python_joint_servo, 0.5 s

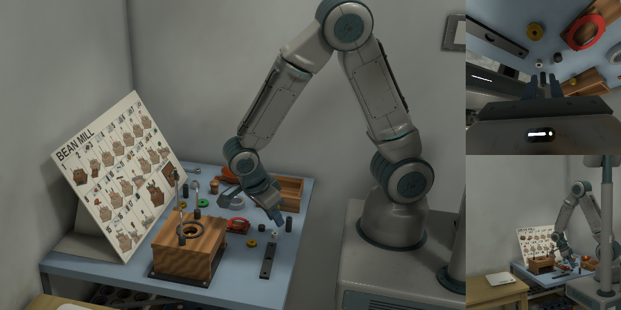R joints -21 21 -4 132 -14 53 -17, 336 37 52, -32 -33 -89, 71 -70 0, 24. Torso joints 431. Camera 169 1090 767, 23 -86 -46, -97 -26 1
arm.servo_j([-0.373, 0.364, -0.074, 2.300, -0.247, 0.921, -0.298])
arm.gripper.move(0.024)
torso.move(0.431)

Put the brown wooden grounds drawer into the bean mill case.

arm.servo_j([-0.180, 0.243, -0.189, 2.262, -0.118, 0.964, -0.339])
